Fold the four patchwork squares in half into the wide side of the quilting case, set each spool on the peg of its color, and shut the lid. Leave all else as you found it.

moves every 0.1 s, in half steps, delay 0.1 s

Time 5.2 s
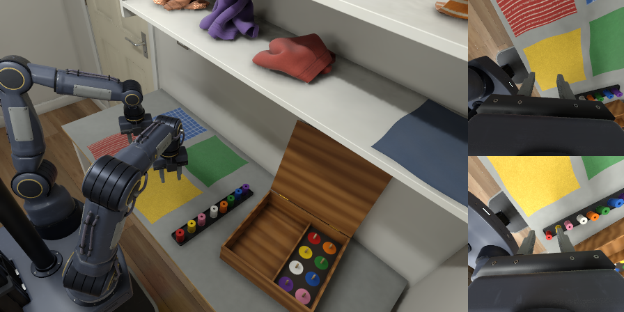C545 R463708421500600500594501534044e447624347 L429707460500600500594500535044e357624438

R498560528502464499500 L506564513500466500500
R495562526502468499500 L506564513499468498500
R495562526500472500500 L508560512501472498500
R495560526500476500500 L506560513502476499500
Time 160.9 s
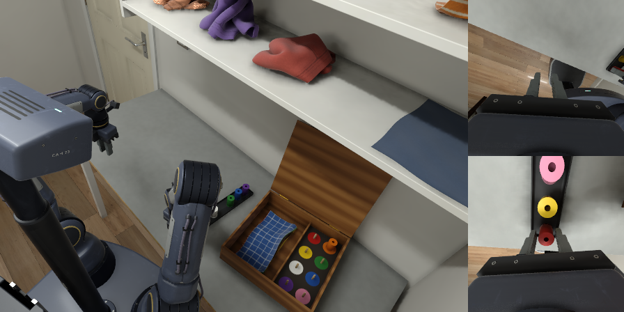C545 R473754393500600500580500440038e490629354 L402702445500600500587500451023e365625379

hold
hold
R501498498
R501498498502500499495
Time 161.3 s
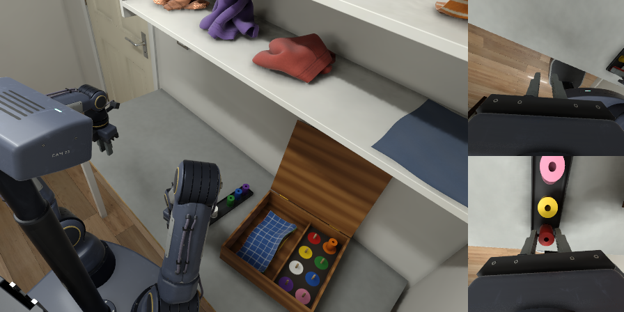C545 R473754393500600500580500440033e490629354 L402702445500600500587500451023e365625379

R501498498502500499495
R499500498500500500495
hold
R499500498500500500495
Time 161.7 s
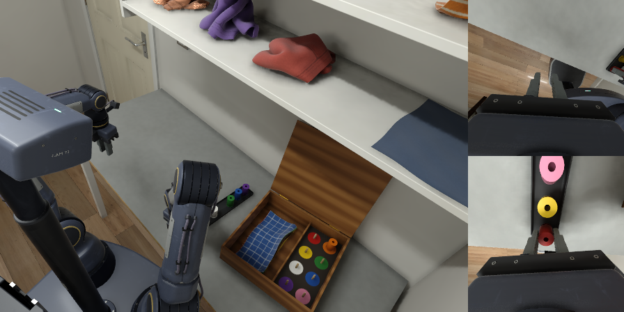C545 R473754393501600500580500440029e489629354 L402702445500600500587500451023e365625379

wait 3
R501496498
R501490498
R499482498
R499474498
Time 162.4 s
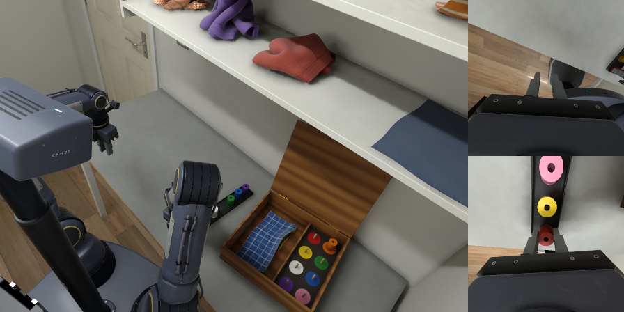C545 R473752393501600500580500440028e490629353 L402702445500600500587500451023e365625379

R499464498
R501456498
R501448498
R504440499
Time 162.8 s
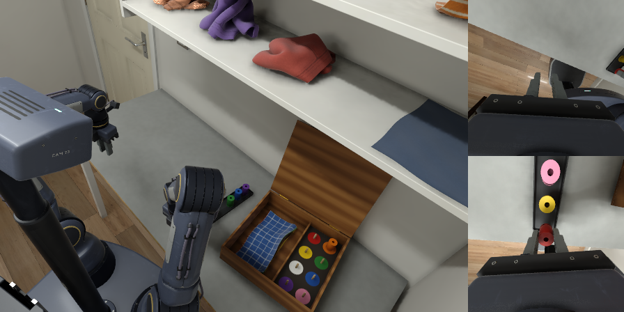C545 R473745393501600500580500440028e491626347 L402702445500600500587500451023e365625379

R515432500
R530432497
R556442498
R579456498
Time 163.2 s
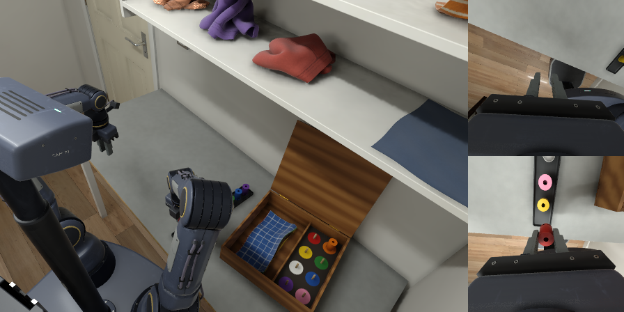C545 R477731393500600501580500440028e495624336 L402702445500600500587500451023e365625379

R593474498
R598488498
R602496499
R601500497
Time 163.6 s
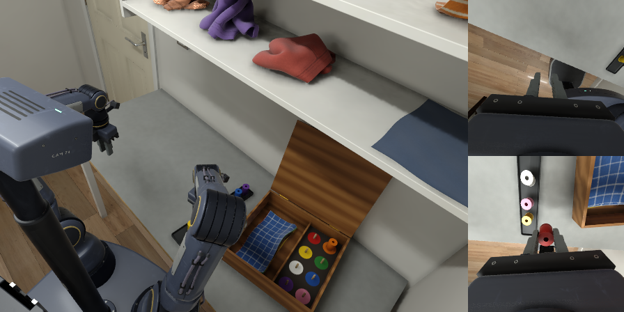C545 R497726394500600500580500440028e501624329 L402702445500600500587500451023e365625379

R601500497
R599498498
R600498500
R602500499
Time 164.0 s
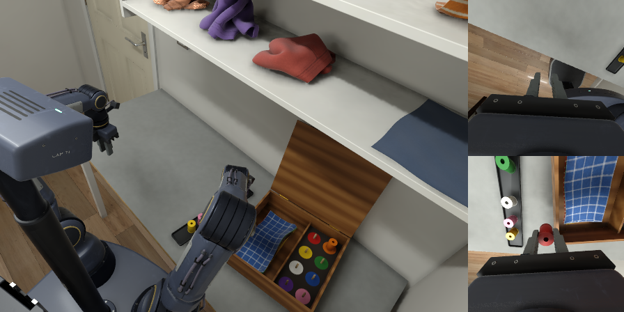C545 R518726394500600500580500440028e506625328 L402702445500600500587500451023e365625379

R599500498
R601498497
R602498499
R600500500
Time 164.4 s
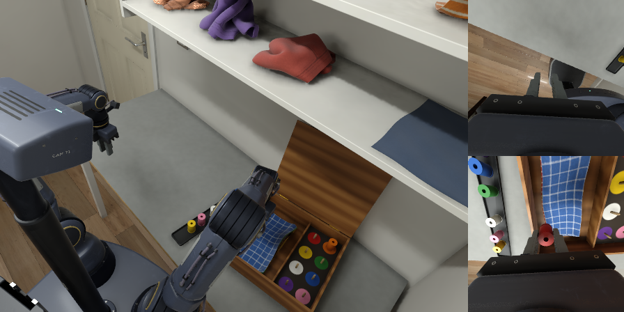C545 R539726394500600500580500440028e511627331 L402702445500600500587500451023e365625379

R599500498
R601498497
R599498498
R598498500
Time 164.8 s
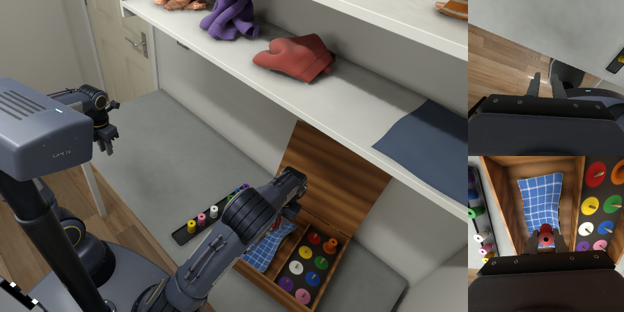C545 R560726394500600500580500440028e518632337 L403702445500600500587500451023e365625379

R598500500
R598500500
R591502498
R583502499
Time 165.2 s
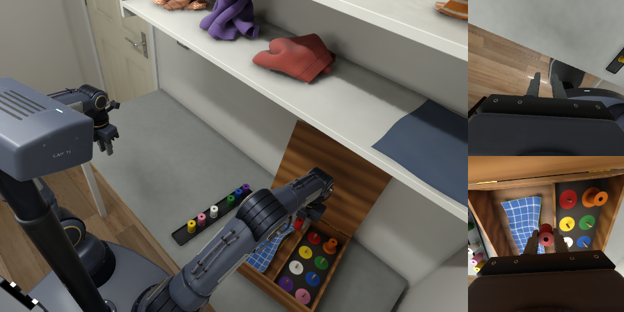C545 R581727394500600500580500440028e526640343 L403702445500600500587500451023e365625379

R572508497
R562516498
R546524499
R535526500
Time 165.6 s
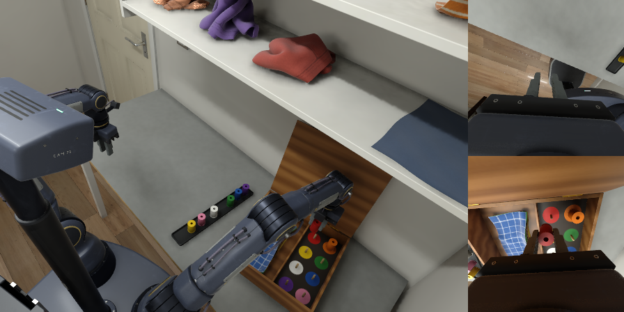C545 R596729394500600500580500440028e535649347 L403702445500600500587500451023e365625379

R518526499
R508526500
R502518499
R499510498
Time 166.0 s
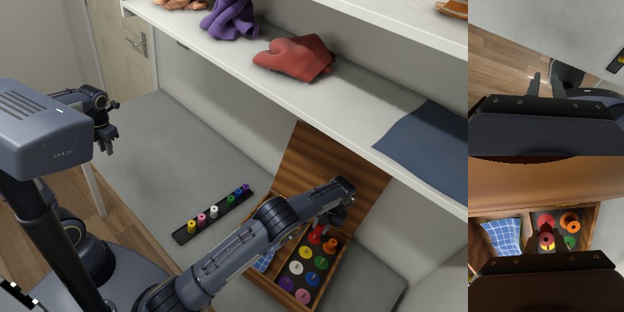C545 R599735394500600500580500440028e538654349 L403702445500600500587500451023e365625379

hold
R498500499
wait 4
R499502498
R500506500
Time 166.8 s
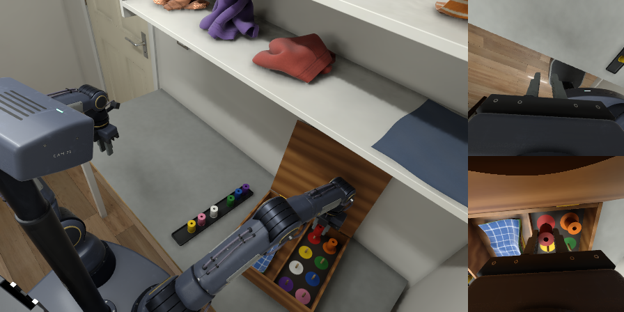C545 R599736394500600500580500440028e539655350 L403702445500600500587500451023e365625379

R498508501
R498508501
R498508499
R499510498
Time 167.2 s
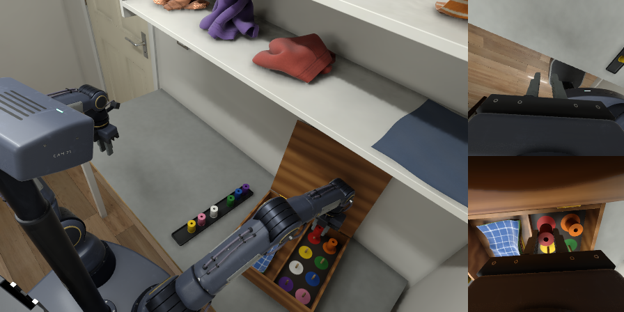C545 R600738395500600500580500440028e539656350 L403702445500600500587500451023e365625379

R499510498
R498510499
R498508499
R499508498
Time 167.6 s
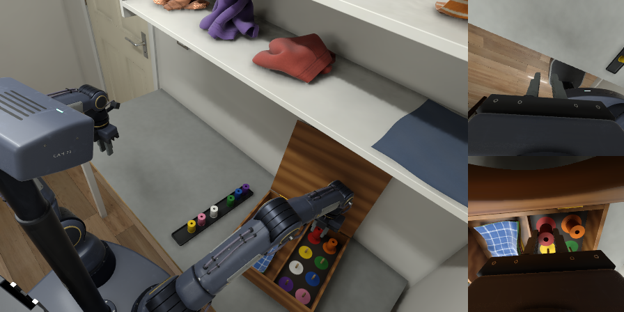C545 R599741395500600500580500440028e539656350 L403702445500600500587500451023e365625379

R499510498
R498510499
R498508499
R499508498
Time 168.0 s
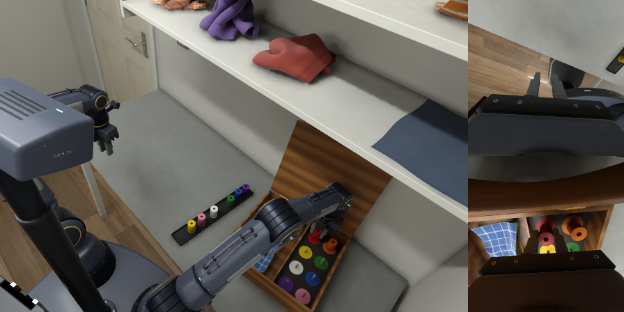C545 R599743395500600500580500440028e540657351 L403702445500600500587500451023e365625379

R499510498
R499510498
R498508499
R498508499
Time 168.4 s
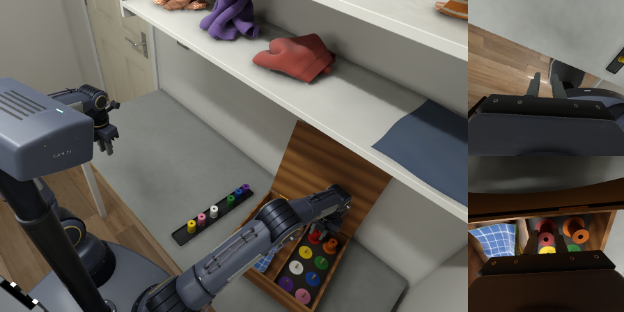C545 R600745394500600500580500440028e540658351 L403702445500600500587500451023e365625379

R499498498
hold
hold
R498498499
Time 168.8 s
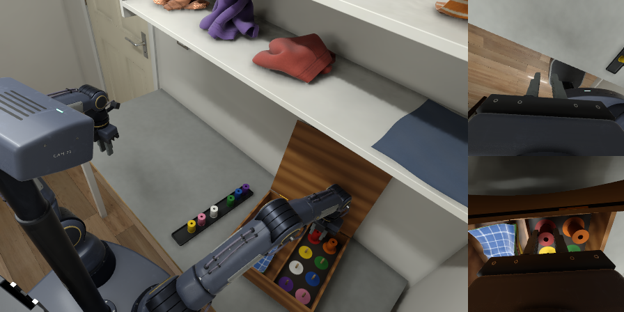C545 R600745394500600500580500440028e540658351 L403702445500600500587500451023e365625379

hold
R498498499500500500510
hold
hold
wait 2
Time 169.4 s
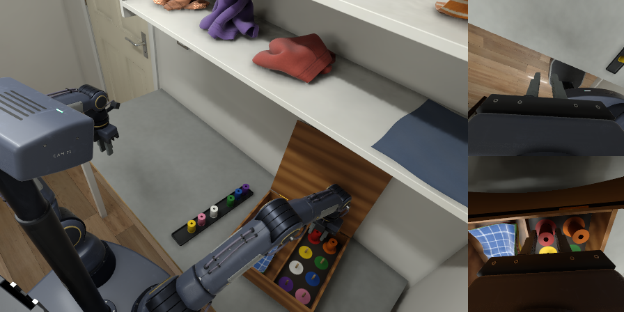C545 R599745394500600500580500440038e540658351 L403702445500600500587500451023e365625379

hold
R499494498
R499486498
R500474500
R498462501
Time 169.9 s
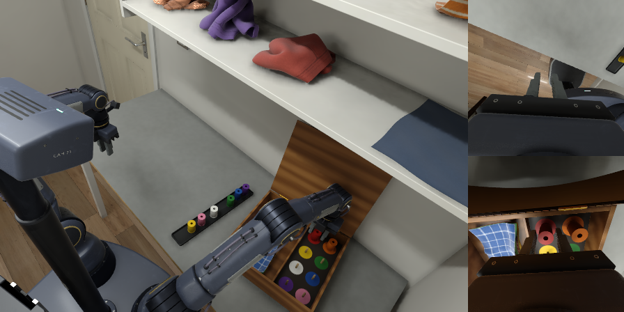C545 R600744394500600500580500440038e540658351 L403702445500600500587500451023e365625379

R490452503
R479448508
R456456521
R434470532
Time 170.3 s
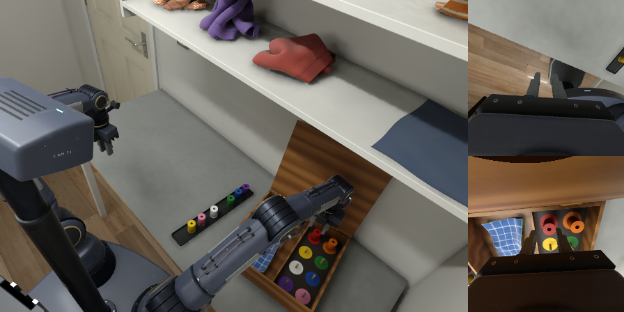C545 R597734396501600500580500440038e538654350 L403702445500600500587500451023e365625379

R416482541
R409490544
R409496544
R411498545
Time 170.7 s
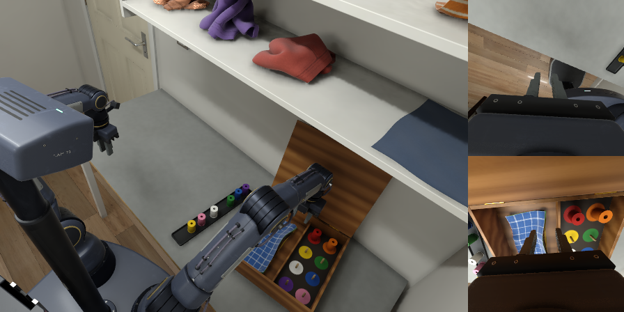C545 R580731405501600500580500440038e530646351 L403702445500600500587500451023e365625379

R411500545
R409498546
R407498546
R407498546
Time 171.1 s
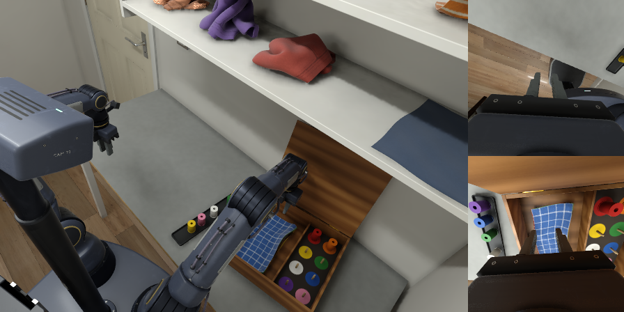C545 R561731414501600500580500440038e522642353 L403702445500600500587500451023e365625379

R407498544
R407498546
R411500545
R409502546
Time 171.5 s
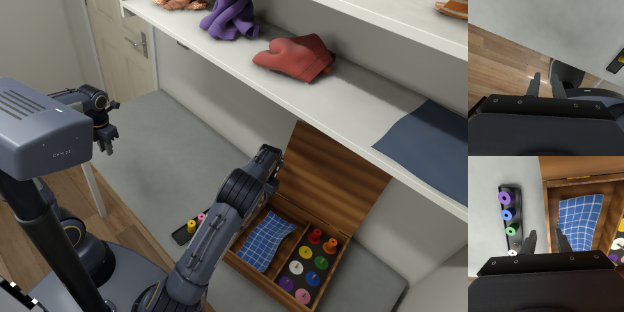C545 R542731424501600500580500440038e515640357 L402702445500600500587500451023e365625379

R414506542
R421514538
R436526531
R454536522
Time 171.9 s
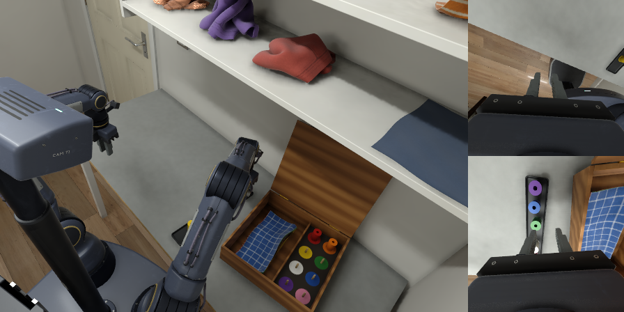C545 R525733433501600500580499440038e507640363 L402702445500600500587500451023e365625379

R470540513
R485536505
R494526500
R499516498
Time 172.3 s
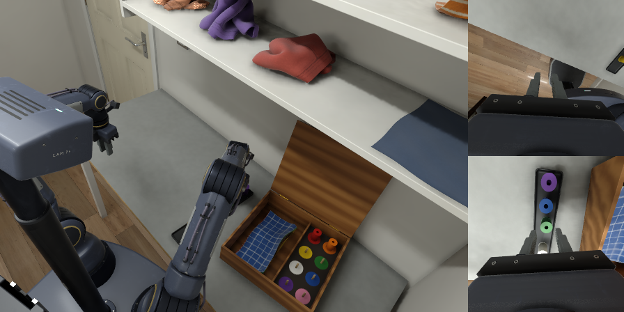C545 R520741435501600500580500440038e505643368 L402702445500600500587500451023e365625379

hold
R499500498
hold
hold
R501506498
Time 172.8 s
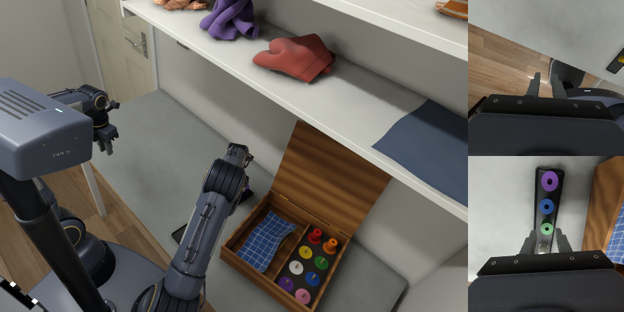C545 R519743435500600500580500440038e505644369 L402702445500600500587500451023e365625379

R501514498
R503524497
R501530498
R501536498
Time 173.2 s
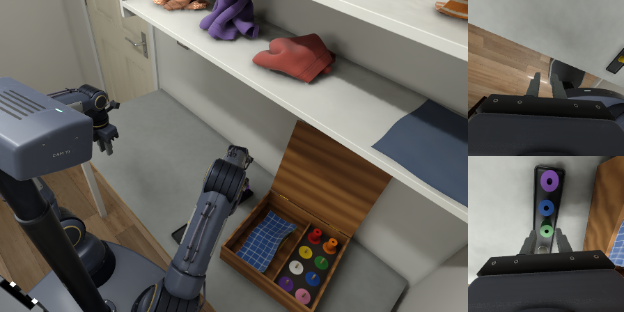C545 R520746435500600500580500440038e506645370 L402702445500600500587500451023e365625379

R501532498
R501528498
R499518498
R499510498
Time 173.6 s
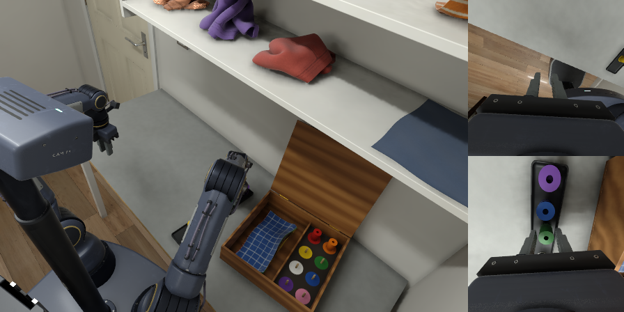C545 R520753435500600500580500440038e506648373 L402702445500600500587500451023e365625379

hold
hold
hold
R499498498500500500495
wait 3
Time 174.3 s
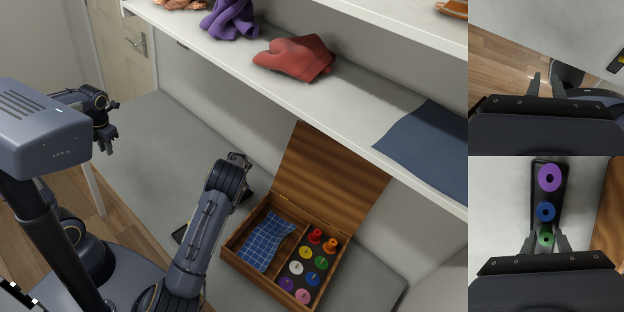C545 R520754435500600500580500440038e506648373 L402702445500600500587500451023e365625379

R499498498500500500495
hold
R499498498502500499495
hold
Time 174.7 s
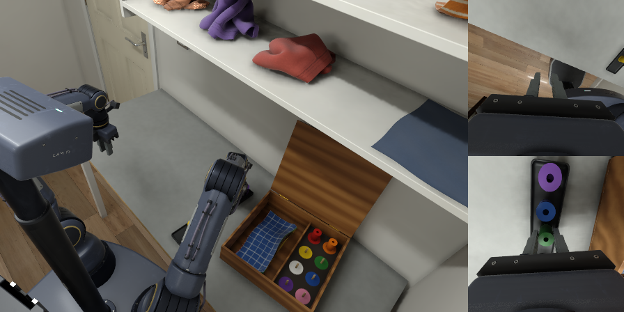C545 R520754435500600500580500440029e506648373 L402702445500600500587500451023e365625379

R501498498500500500495
hold
hold
hold
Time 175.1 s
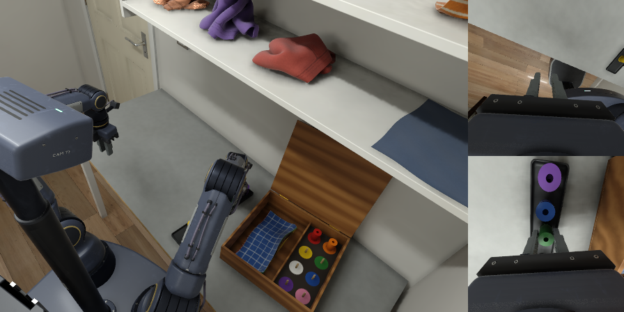C545 R520754435501600500580500440029e506648373 L402702445500600500587500451023e365625379

R499494498
R499488498
R499478498
R499470498
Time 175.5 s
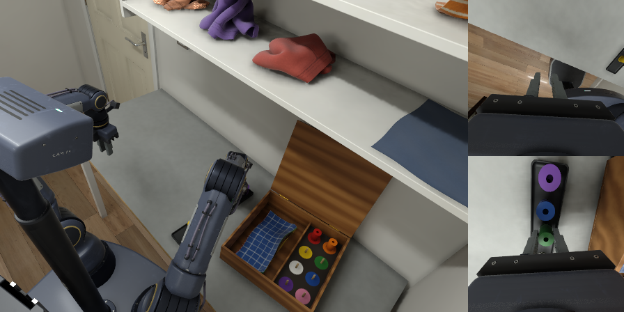C545 R520752435501600500580500440029e506648373 L402702445500600500587500451023e365625379

R499458498
R501448498
R503438495
R508430491
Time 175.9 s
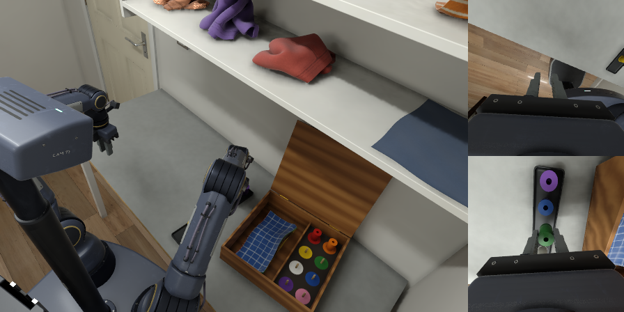C545 R520743435501600500580500440029e506645370 L402702445500600500587500451023e365625379

R522426481
R540430467
R560448449
R572470439
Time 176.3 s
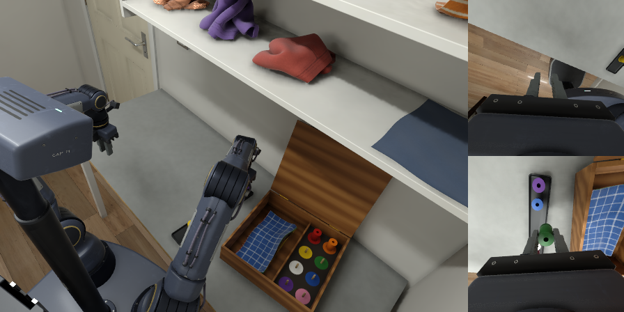C545 R526729431501600501580500440029e506639362 L402702445500600500587500451023e365625379

R579486435
R578496433
R580500433
R577500436
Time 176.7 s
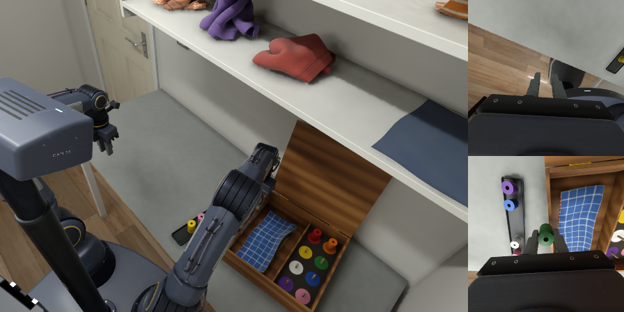C545 R542727417500600500580500440029e512636353 L402702445500600500587500451023e365625379

R579498435
R580498433
R580498433
R580498433
